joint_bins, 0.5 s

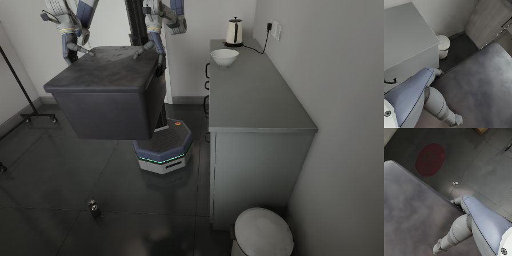R joints 88 36 -65 106 42 -101 112, 428 -379 1058, 51 56 -65, -19 -67 -72, 96, tips 15 -12 123, 21 107 124, 4 108 125, -13 107 121, -28 104 102. L joints -28 43 -12 67 4 -82 101, 553 -146 1050, 4 -71 -71, -62 -57 54, 96, tips 16 10 122, 21 -109 123, 3 -109 124, -13 -107 122, -28 -104 102. Torso joints 748. Camera 1431 -327 1353, -74 32 -59, 42 91 -4

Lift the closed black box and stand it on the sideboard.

115 141 138 120 136 127 133 237 128 128 128 128 128 128 128 128 128 129 128 129 128 128 128 127 141 129 115 130 128 127 237 128 128 128 128 128 128 128 128 128 128 128 128 128 128 128 128
